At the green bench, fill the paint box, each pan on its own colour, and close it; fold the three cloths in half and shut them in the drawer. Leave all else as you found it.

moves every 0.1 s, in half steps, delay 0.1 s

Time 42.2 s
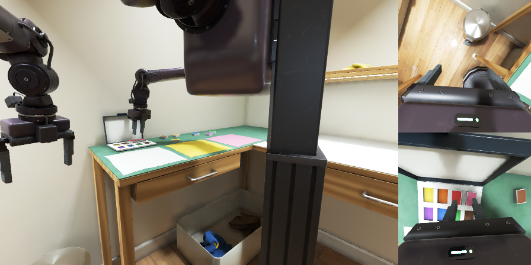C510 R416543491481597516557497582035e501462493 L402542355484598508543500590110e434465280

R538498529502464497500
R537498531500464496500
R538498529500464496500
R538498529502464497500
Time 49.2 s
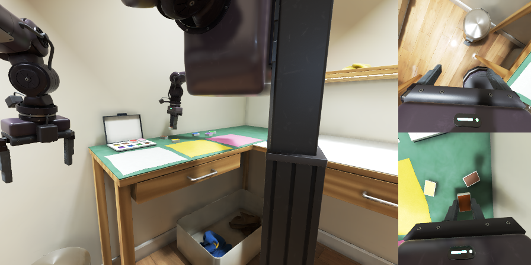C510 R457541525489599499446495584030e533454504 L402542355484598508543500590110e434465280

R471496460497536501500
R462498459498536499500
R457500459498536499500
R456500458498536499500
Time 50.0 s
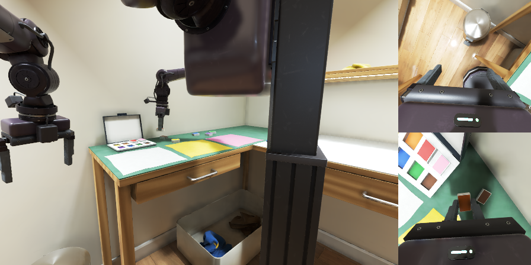C510 R440541507490600502499498600030e518456501 L402542355484598508543500590110e434465280

R456500458498536499500e443496478
R456500458500536500500e440488476
R455498459500536500500e442496472
R456500458497536501500e441494470
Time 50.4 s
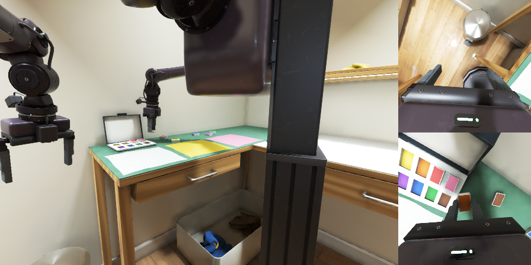C510 R430541498492600504527499596030e507456497 L402542355484598508543500590110e434465280

R457500459497536501500e440494467
R456498458500536500500e442500461
R456502458500536500500
R455504459498536499500
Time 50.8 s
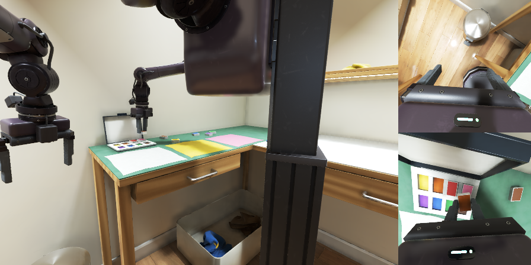C510 R419542489494600505553499585030e495455490 L402542355484598508543500590110e434465280

R456508460498532499500
R457514468500522500500
R460524477501510503500
R466526486501504503500
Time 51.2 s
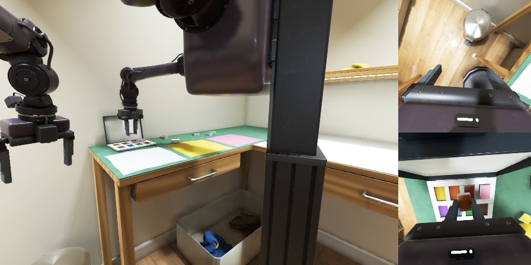C510 R408544481496600505571499570030e483458479 L402542354484598508543500590110e434465280

R477520492
R490508496
hold
R504498500
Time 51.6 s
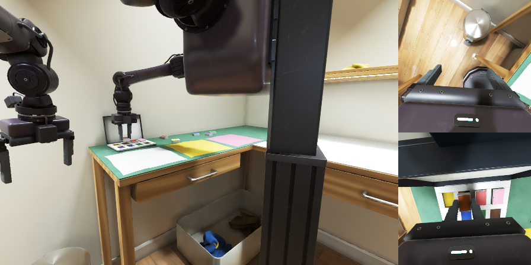C510 R402549478495600506573500569030e477461471 L401542354484598508543500590110e434465280

hold
hold
R504502498499500497500
R506504499502500497500
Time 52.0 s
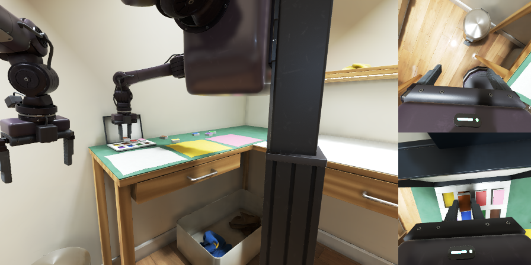C510 R402549479495600506573500569030e477461471 L402542354484598508543500590110e434465280

R504506500505500496500
R506506502503500495500
R506508502504500493500
R506508502506500494500
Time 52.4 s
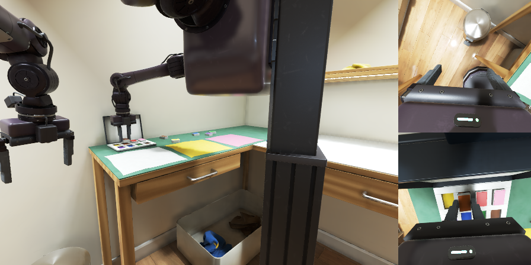C510 R402550479498600507572496569030e474461466 L402542354484598508543500590110e434465280

R506504499505500496500
R507502500
R507500500501500498500
Re494500480
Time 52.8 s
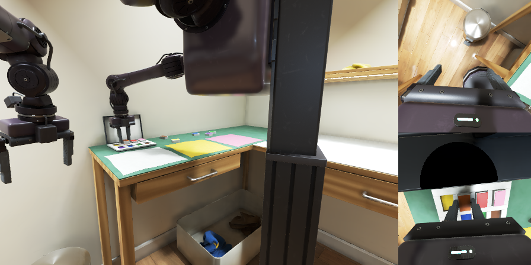C510 R402552479502599511572491569030e471463458 L401542354484598508543500590110e434465280

hold
hold
hold
hold
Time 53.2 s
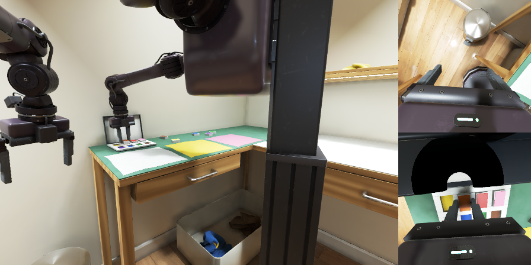C510 R402552479502599511572491569030e470462457 L402542354484598508543500590110e434465280

hold
R511498498
R514498497501500503500
hold
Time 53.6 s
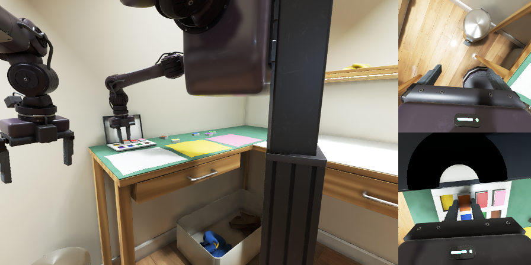C510 R402552478502599511572491569030e470462458 L401542354484598508543500590110e434465280

hold
hold
hold
hold
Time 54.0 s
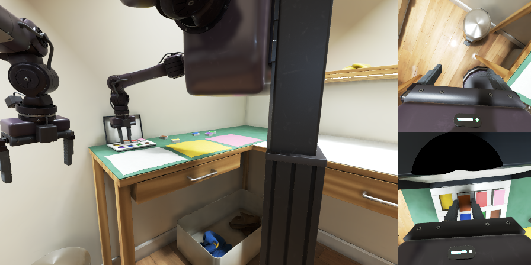C510 R403552479501599511572491569030e472461462 L402542354484598508543500590110e434465280

hold
R509498501
R512496503
hold
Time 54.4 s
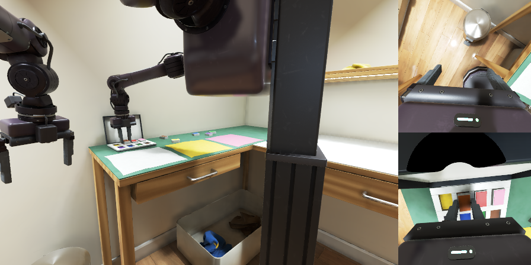C510 R403552479501599511572491568030e472461462 L402542354484598508543500590110e434465280

hold
hold
hold
R503500499
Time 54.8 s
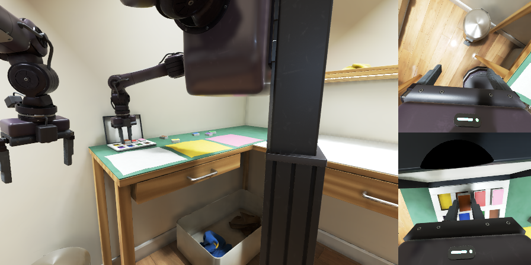C510 R403552479501599511572491568030e473461464 L402542354484598508543500590110e434465280

hold
R504498498
R503498499
R503498499
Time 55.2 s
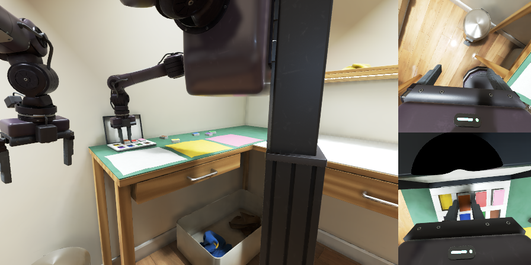C510 R403552479501599511572491569030e472461462 L402542354484598508543500590110e434465280

hold
R506498499
hold
hold
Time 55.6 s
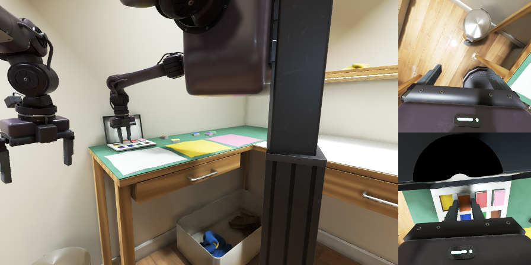C510 R402552479501599511572491568030e472462461 L402542354484598508543500590110e434465280

R507500500
hold
R507502500
R507502500
R507504500
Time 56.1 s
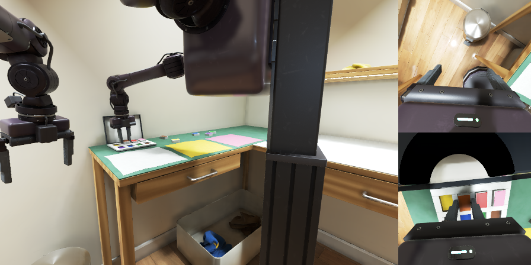C510 R402553479501599511572491568030e472462461 L402542354484598508543500590110e434465280

R506504499
hold
hold
R506500499500502500510
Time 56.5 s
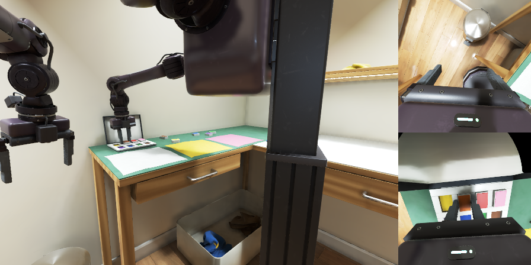C510 R402553479502599511572491569030e471463460 L402542354484598508543500590110e434465280

R506500499500502500506
R506500499500500500500
hold
hold
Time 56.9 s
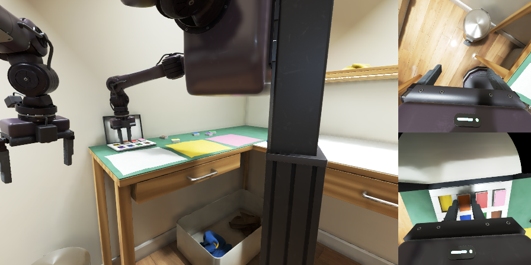C510 R402553479502599511573491568038e471463459 L402542354484598508543500590110e434465280

hold
hold
hold
hold
R508484503
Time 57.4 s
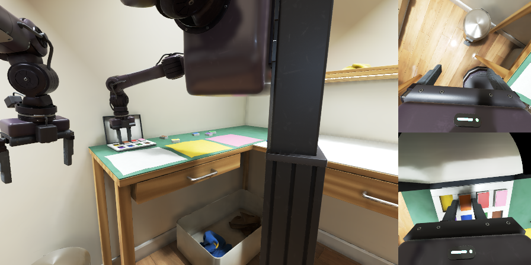C510 R402553478502599511573491568036e471463458 L402542354484598508543500590110e434465280

R508468503
R513454501502498501500
R524452503500492500500
R541466510498482503500
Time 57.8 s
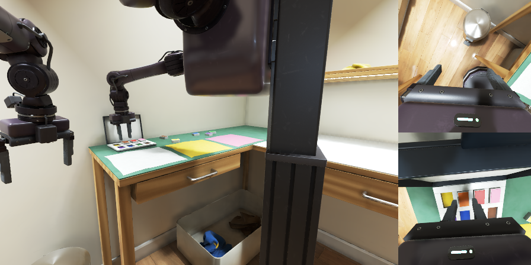C510 R403546479501599512572491569036e473459464 L401542354484598508543500590110e434465280

R556484512498474506500
R566494516498468506500
R570496516497464508500
R573498516499464509500
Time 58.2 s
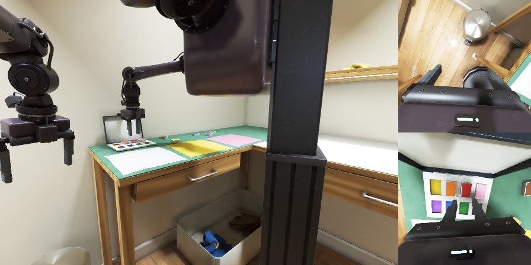C510 R415543482495599510555494583036e487455483 L402542355484598508544500590110e434465280

R573498516500464507500
R573498516498462506500
R575500517497462508500e587488541
R576500515497462508500e590492534
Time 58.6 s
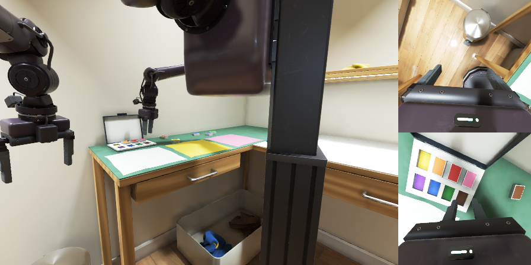C510 R431543486486599507530497595036e507454497 L402542354484598508543500590110e434465280

R574498514497462508500e590498526
R574498514498464506500
R573500516498464506500
R572500517497464508500
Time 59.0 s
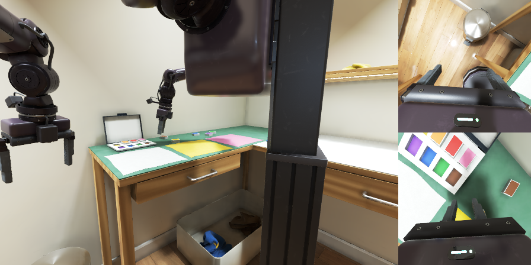C510 R447543489479598501501499600036e528453503 L402542355484598508543500590110e434465280

R574502518498466506500
R561506527500474504500
R544512540500484504500
R529514540
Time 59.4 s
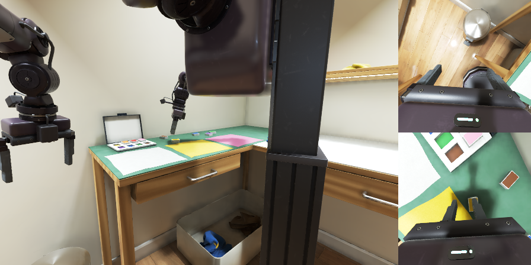C510 R461544495475597495479500598036e548453503 L402542355484598508543500590110e434465280

R518512535
R510506521
hold
R503498499
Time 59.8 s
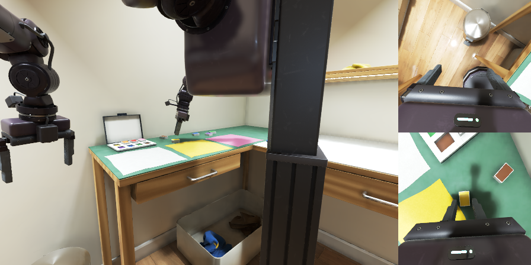C510 R465546501475597494478500597036e552453503 L402542355484598507543500590110e434465280

hold
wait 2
R498498499
R497498498
R497498498
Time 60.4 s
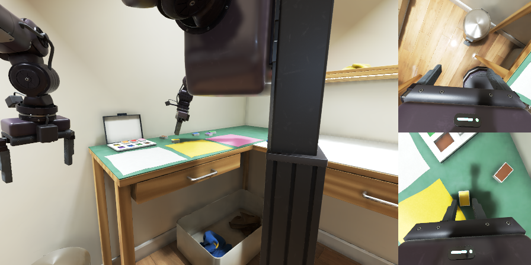C510 R465546501475597494478500597036e552453503 L402542355484598508543500590110e434465280

hold
hold
R502500497500500500510
R502504497
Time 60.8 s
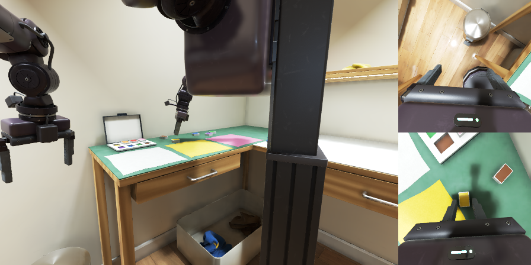C510 R464546501475597494478500598036e552453503 L402542355484598508543500590110e434465280

R501510498
R499518497
R500524496
R502526497
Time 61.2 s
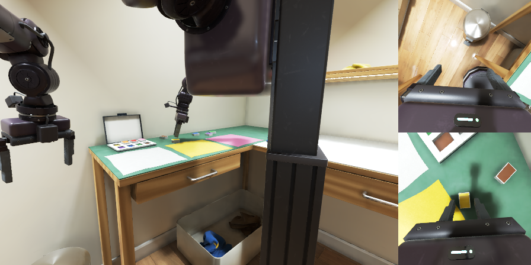C510 R464550501475597494478500597046e551454503 L402542355484598508543500590110e434465280

R501524498
R503520499
R503514499
hold
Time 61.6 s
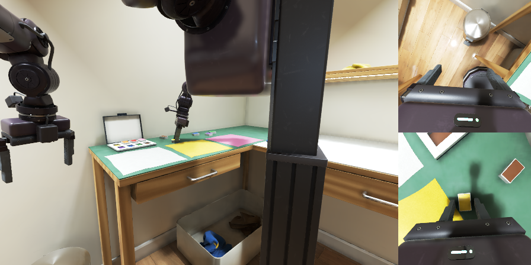C510 R464555500475597494478500598046e549455503 L402542355484598508543500590110e434465280

R501500498
hold
hold
R501498498500500500494
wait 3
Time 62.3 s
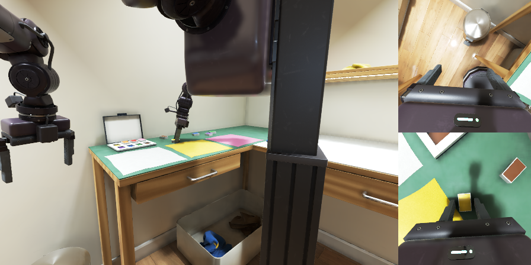C510 R464555500475597494478500598045e549456503 L402542355484598508543500590110e434465280

R501498498500500500494
hold
R501498498502500501494
hold
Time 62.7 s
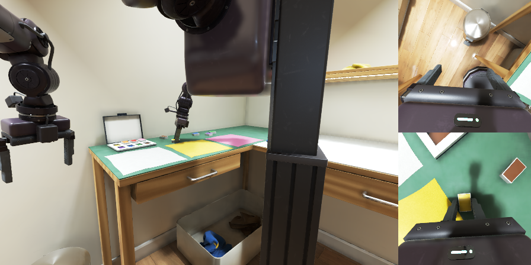C510 R464555500475597494478500598034e549456503 L402542355484598508543500590110e434465280

R503500499500500500494
hold
hold
hold
R504486498
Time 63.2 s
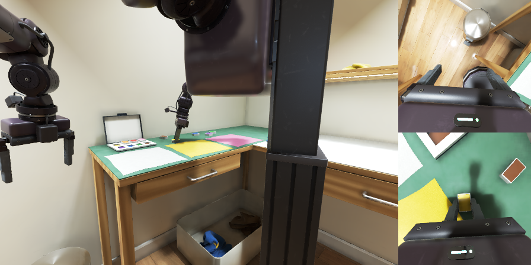C510 R464555500475597494478500598029e549456503 L402542355484598508543500590110e434465280

R502472497
R502458494e504486500
R498450492500502500500
R484456485500510500500
